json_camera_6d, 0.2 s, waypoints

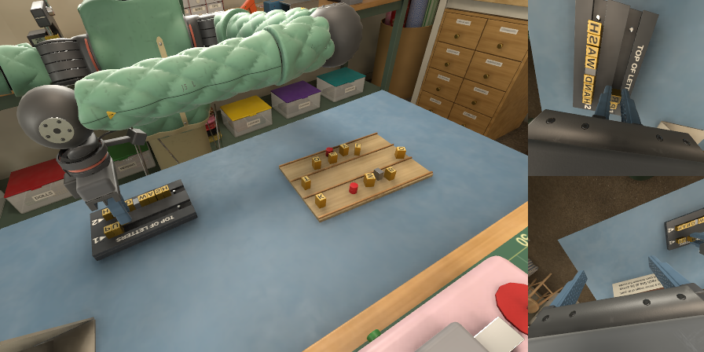R -575 -34 365, 8 74 66, 93 -30 22, 110. L -270 71 530, 9 73 67, 47 56 -68, 17. Camera 442, -8 -74 -66
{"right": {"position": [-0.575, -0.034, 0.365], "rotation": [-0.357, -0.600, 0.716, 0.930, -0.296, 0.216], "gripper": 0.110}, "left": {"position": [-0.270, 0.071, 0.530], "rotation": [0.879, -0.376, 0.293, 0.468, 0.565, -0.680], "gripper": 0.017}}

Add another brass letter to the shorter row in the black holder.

{"right": {"position": [-0.575, -0.034, 0.365], "rotation": [-0.357, -0.601, 0.715, 0.930, -0.297, 0.216], "gripper": 0.110}, "left": {"position": [-0.271, 0.077, 0.533], "rotation": [0.879, -0.376, 0.293, 0.468, 0.565, -0.680], "gripper": 0.010}}
